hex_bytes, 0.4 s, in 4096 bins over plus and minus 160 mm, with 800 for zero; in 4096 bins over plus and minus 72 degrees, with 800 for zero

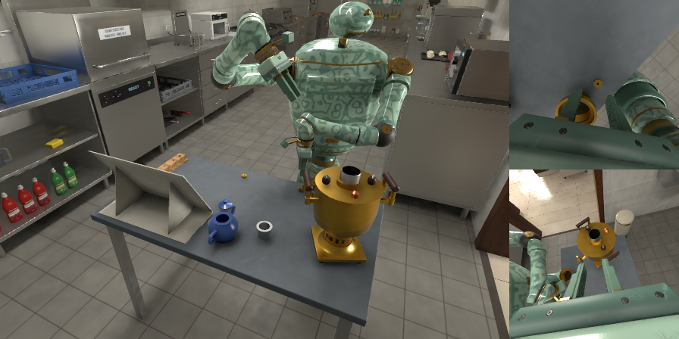R 115 267 843, 59 77 -26, -41 0 -91, 30. L 202 666 1080, 0 100 1, 2 -1 100, 44. Base. Camera 788, 0 52 85, 100 0 0

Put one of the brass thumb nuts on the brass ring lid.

800800800800800800BAB7CC8DAA877FF7F780D99F800800800
